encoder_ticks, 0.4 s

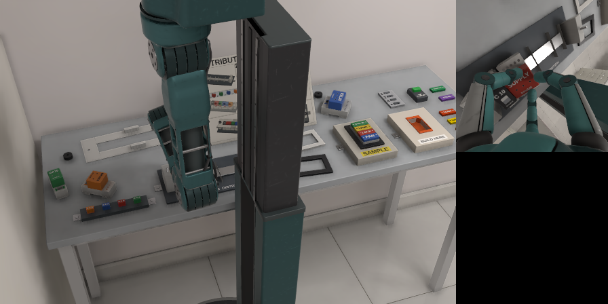R joints 86 -13 116 -13 -69 145, -5 -278 94, -57 -1 -82, -41 87 28, 31, tips 0 -27 151, 11 6 149, -27 16 152. Torso joints 835. Base. Camera 269 960 1159, -22 -74 -64, -95 30 -2
3021,1896,3368,1895,1260,3697,31,0,-27,151,11,6,149,-27,16,152,835,0,0,2048

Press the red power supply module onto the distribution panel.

3027,1901,3313,1896,1300,3706,16,0,-23,150,11,6,149,-20,12,150,833,0,0,2048
